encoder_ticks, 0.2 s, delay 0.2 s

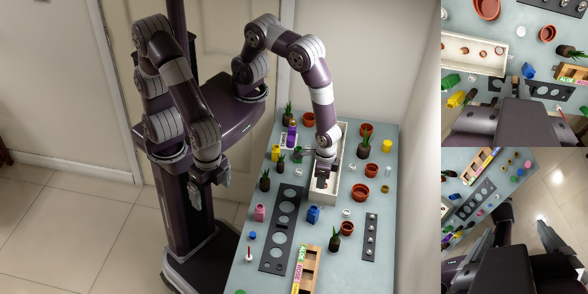R joints 13 -2 5 124 0 52 -13, 328 -251 1228, 0 0 -100, 0 -100 0, 94. L joints 0 20 59 84 2 17 28, 393 186 952, 1 -1 -100, 50 -86 2, 15. Torso joints 853. Base. Camera 954 -762 2210, -53 47 -71, 70 71 -5
2197,2030,2107,3464,2049,2641,1898,94,2047,2272,2717,3007,2075,2237,2366,15,853,0,0,2048

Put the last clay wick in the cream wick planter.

2196,2033,2102,3465,2048,2640,1899,94,2235,2266,2786,3004,2059,2179,2193,12,853,0,0,2048
